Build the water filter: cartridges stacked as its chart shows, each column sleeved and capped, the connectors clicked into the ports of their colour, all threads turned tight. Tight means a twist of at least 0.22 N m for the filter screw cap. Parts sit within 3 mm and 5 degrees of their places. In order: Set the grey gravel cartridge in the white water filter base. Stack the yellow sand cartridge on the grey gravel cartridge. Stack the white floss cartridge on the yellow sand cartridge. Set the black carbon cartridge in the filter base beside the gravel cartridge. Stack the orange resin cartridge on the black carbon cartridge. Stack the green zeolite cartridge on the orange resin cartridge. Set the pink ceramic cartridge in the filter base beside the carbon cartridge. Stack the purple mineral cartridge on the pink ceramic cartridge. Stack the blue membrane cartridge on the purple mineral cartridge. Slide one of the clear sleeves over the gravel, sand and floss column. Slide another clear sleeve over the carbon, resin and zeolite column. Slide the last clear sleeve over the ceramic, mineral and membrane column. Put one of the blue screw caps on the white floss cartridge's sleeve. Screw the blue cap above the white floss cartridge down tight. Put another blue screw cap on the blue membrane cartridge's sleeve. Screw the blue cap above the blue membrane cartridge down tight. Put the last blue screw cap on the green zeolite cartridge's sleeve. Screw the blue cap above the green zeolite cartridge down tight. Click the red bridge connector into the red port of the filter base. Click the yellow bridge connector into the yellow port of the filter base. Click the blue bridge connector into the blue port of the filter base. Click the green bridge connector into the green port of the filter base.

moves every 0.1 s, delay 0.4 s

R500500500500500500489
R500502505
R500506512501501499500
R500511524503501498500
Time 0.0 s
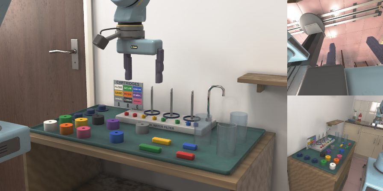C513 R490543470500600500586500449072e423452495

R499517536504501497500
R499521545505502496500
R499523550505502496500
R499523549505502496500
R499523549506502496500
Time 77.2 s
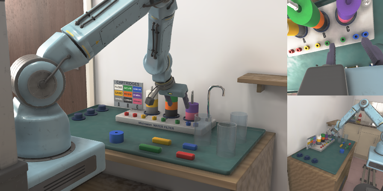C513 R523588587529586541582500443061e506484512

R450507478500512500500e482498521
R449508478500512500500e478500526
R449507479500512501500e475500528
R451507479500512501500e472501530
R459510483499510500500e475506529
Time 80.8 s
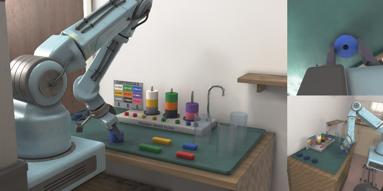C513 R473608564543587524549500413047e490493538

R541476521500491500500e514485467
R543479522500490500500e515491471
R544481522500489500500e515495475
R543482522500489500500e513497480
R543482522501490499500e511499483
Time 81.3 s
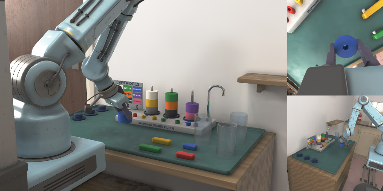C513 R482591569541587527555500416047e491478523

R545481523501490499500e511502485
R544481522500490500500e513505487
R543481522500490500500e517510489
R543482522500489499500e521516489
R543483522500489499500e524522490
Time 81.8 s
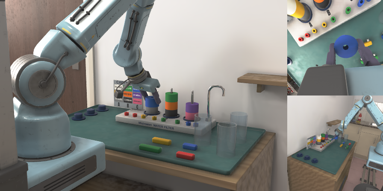C513 R505581581535587534570500428047e499475511

R541485523500491499500e524527494
R536489524500493499500
R526496522
R516502519500498500500
R506505511
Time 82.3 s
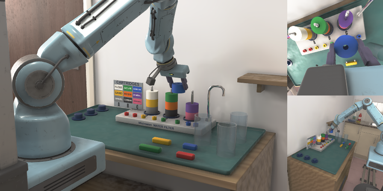C513 R529571593528587540582500443047e509482504

R502505505
R500504501
hold
hold
hold
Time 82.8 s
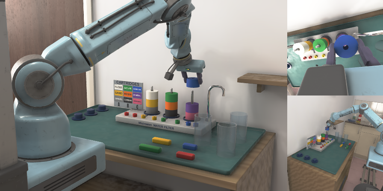C513 R541569604525587542586500449047e516494508

R499506501
R498513501
R499520501
R500523500
R500525500
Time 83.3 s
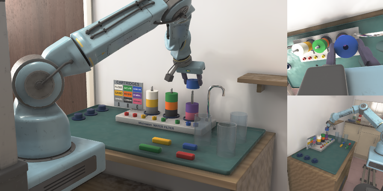C513 R541571604525587542586500449047e516495508

R500524500
R500519500
R500513500500500500514
R500506500
hold
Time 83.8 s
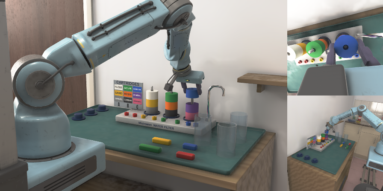C513 R541581604525587542586500449047e517499511

hold
hold
hold
R495498498
R490495495
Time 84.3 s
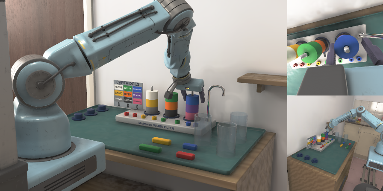C513 R541587604525587542586500449062e518502512

R485491486
R484488474
R485485462
R489486455499500501511
R501491450497500502500
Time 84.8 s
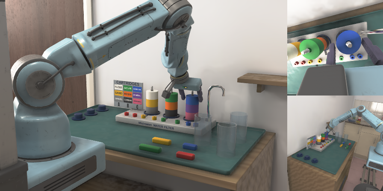C513 R538585603525587542586500449062e517500512

R512497450495500503500
R518500449494500503500
R519500450495500503500
R519500450495500503500
R519500450495500503500
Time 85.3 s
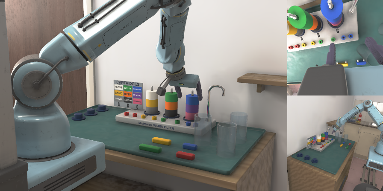C513 R534579580524589540586500448072e513484498

R519499449495500503500
R519499450495500503500
R518500451494500503500
R518501453495500503500
R515507465496500502500
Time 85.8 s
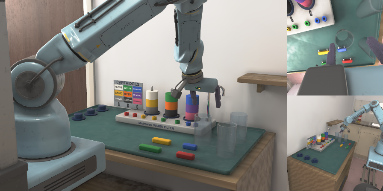C513 R544579553519593531586500448072e517482476

R512513478497500502500
R507514490
R504510497
R501506501
R500504501
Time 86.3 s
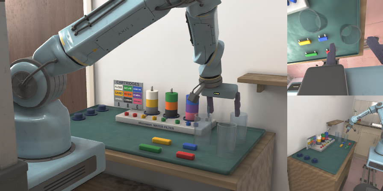C513 R553581530514596523586500448072e519485457

hold
R500500500
hold
hold
R500506503
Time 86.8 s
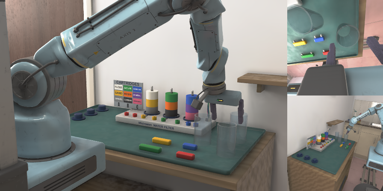C513 R555585529513597523586500448072e521488456

R501514505500499500500
R502519506
R503520505
R504516503
R505508500
R503502498
hold
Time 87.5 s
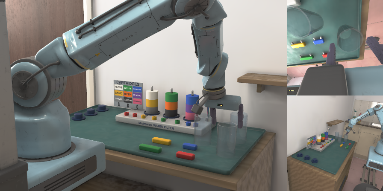C513 R555590530513597523586500449072e523492458

R500500500
R500500500499500499483
hold
R501500500500500500500
hold
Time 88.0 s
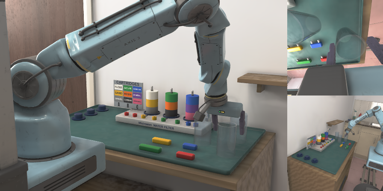C513 R557594531513597523586500449072e525495459

hold
R500500500
R500500500500500500495
hold
hold
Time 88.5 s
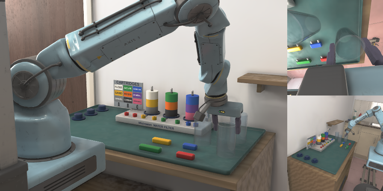C513 R557594531513597522586500449059e525495460

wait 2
R500492500
R499481501
R493467503
R486459507
R477454512
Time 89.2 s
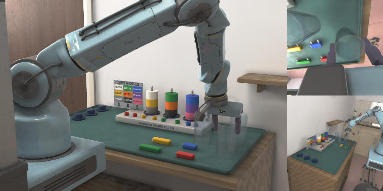C513 R557594531513597522586500449059e525495460

R471457517
R468461523
R468466528
R468473536
R470482541
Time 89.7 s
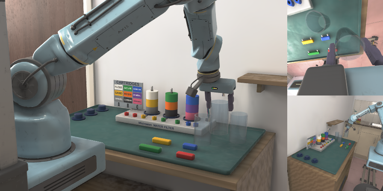C513 R550574535514597522586500449059e518483459

R472489546
R473493548
R474495548
R474496548
R474496548
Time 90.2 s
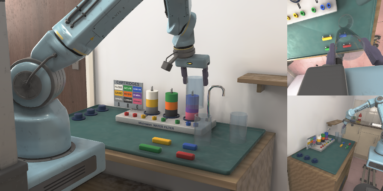C513 R533560553513597522586500449059e508471470

R474495549
R475496548
R473496549
R474496548
R474495548501500500500
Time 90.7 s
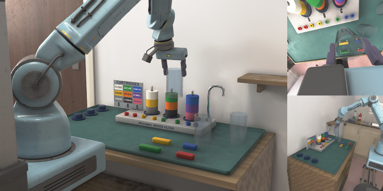C513 R518557579514597522586499449059e505472492

R474495550
R475496549
R486499548
R498502544
R504511532
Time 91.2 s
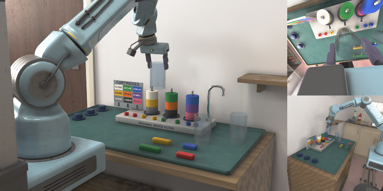C513 R504555605513597522586500449059e499478514

R505517516
R505514505
R502509501
R500504499
R500502500
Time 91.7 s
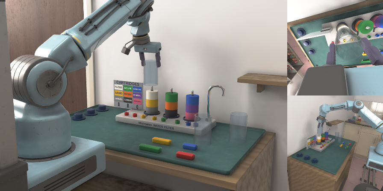C513 R500557627513597522586500449059e492491535

R501501500
hold
hold
hold
R500502499
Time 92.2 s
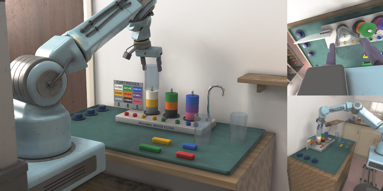C513 R501561628514596523586500449059e493494536

R500505499
R500506499
R500505500
R500503500
hold
R500501500
hold
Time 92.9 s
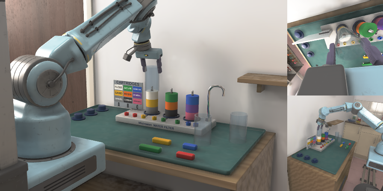C513 R501563627514596522586500449059e494495536

hold
hold
R500508500
R500518501499500501500
R500528501
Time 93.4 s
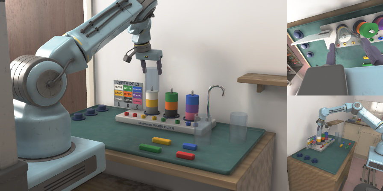C513 R501564627514596523586500449059e494495536

R500533500500500500500
R499531499
R499527500
R500519500
R500511500
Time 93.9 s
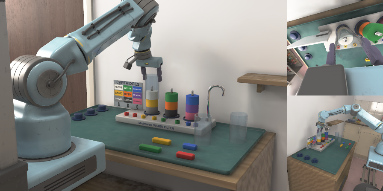C513 R501573628513597522586500449059e495499538

R500504499
R500502500
hold
hold
hold
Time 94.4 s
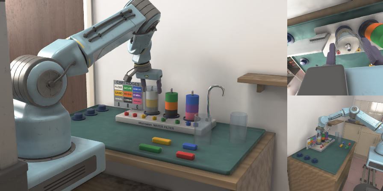C513 R501584627513597522586500449059e496505540

R500503500
R500506500
R500505500
R500503500
hold
R500501500
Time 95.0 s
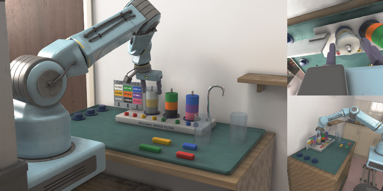C513 R501585628513597522586500449059e497505540

hold
hold
R500502500
R500503500500500500513
hold
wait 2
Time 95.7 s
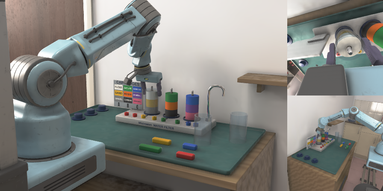C513 R501586628513597522586500449059e497506540

hold
hold
R497495500
R495487499
R496475492e496477491
R501467482e500468482
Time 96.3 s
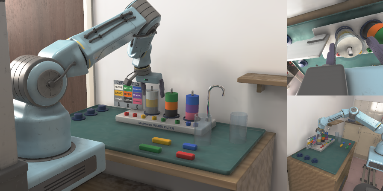C513 R501587628513597522586500449072e497507541

R512473468
R522487457499500501500
R529495451498500501500
R528496452498500501500
R528499452498500501500
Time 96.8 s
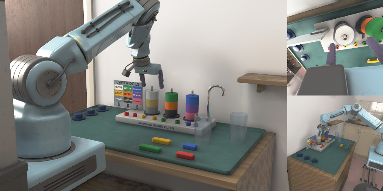C513 R500575622513597522586500449072e496498536

R529500452498500501500
R529502450498500501500
R529504451
R529507451498500501500
R529508451
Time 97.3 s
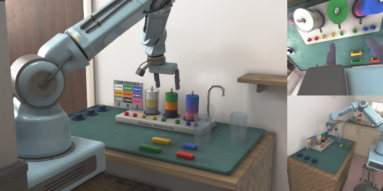C513 R515573596512597520586500449072e506487516

R528509453498500501500
R528510454
R523515463
R517519474499500501500
R510517488
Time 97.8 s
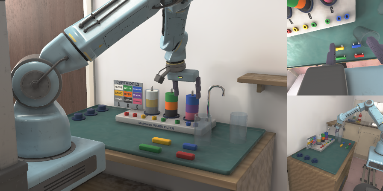C513 R531576570510598517586500449072e514484494

R505512497
R501506500
R500504501
hold
hold
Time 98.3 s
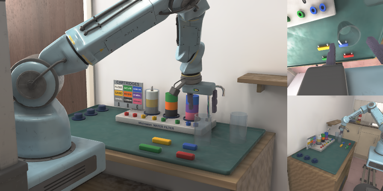C513 R540584556509598515586500449072e520488482

hold
R501506501
R501513502
R502519503
R502520503
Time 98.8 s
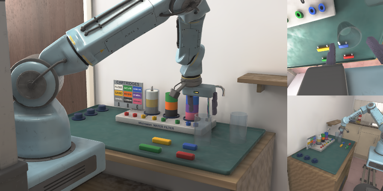C513 R540585556509598515586500449072e521489482

R504515501499500499500
R505507499
R503502498500500500500
hold
hold
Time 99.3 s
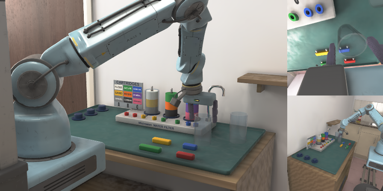C513 R541593557509598515586500449072e523494485

R500500500500500500483
hold
hold
hold
hold
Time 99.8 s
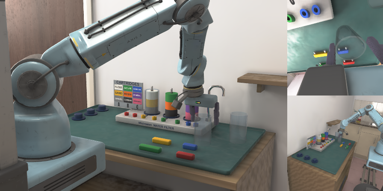C513 R542594557509598515586500449072e524495485

R500500500500500500495
hold
hold
R500492500
R499482502
